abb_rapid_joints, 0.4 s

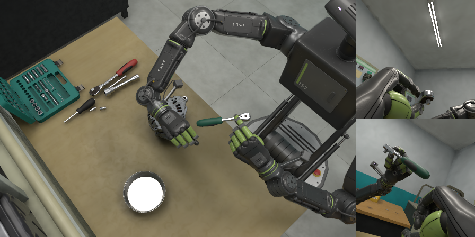R joints -66 145 37 69 43 74 76, 540 -114 1000, -12 80 -59, 19 60 78, 0, tips 20 19 125, 19 31 93, 6 33 86, -9 30 83, -19 32 72. L joints 47 20 -36 103 138 -27 -33, 446 -58 1121, -22 -98 0, -51 12 -85, 0, tips 15 -36 124, 22 -57 126, 7 -45 63, -10 -43 56, -22 -42 51. Torso joints 298. Camera 855 180 1968, -30 -37 -88, -76 65 -1
T_ROB_R: MoveAbsJ [-66.2,145.4,36.7,68.6,43.3,74.3,75.8], vmax, fine, tool0;
T_ROB_R: g_MoveTo 0.0;
T_ROB_R: Set_thumb [19.8,18.6,124.5];
T_ROB_R: Set_index [19.5,31.0,92.6];
T_ROB_R: Set_middle [5.8,33.3,86.3];
T_ROB_R: Set_ring [-9.1,30.3,82.6];
T_ROB_R: Set_little [-19.0,32.0,72.2];
T_ROB_L: MoveAbsJ [47.5,20.3,-35.8,102.8,138.5,-26.9,-32.7], vmax, fine, tool0;
T_ROB_L: g_MoveTo 0.0;
T_ROB_L: Set_thumb [15.1,-36.5,123.7];
T_ROB_L: Set_index [21.5,-57.3,125.7];
T_ROB_L: Set_middle [6.5,-45.1,62.7];
T_ROB_L: Set_ring [-10.4,-43.4,56.2];
T_ROB_L: Set_little [-22.0,-42.3,50.8];
Set_torso [297.8];

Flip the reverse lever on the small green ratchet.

T_ROB_R: MoveAbsJ [-66.2,145.5,36.7,68.5,43.3,74.3,75.9], vmax, fine, tool0;
T_ROB_R: Set_thumb [20.0,18.8,124.5];
T_ROB_R: Set_index [19.4,30.7,92.1];
T_ROB_R: Set_middle [5.8,33.2,85.7];
T_ROB_R: Set_ring [-9.0,30.5,82.3];
T_ROB_R: Set_little [-18.8,31.6,72.2];
T_ROB_L: MoveAbsJ [36.6,27.4,-35.8,114.8,133.9,-2.5,-29.4], vmax, fine, tool0;
T_ROB_L: Set_thumb [17.2,-54.2,116.8];
T_ROB_L: Set_index [19.5,-38.2,116.7];
T_ROB_L: Set_ring [-10.2,-42.8,55.9];
T_ROB_L: Set_little [-21.6,-42.0,51.2];
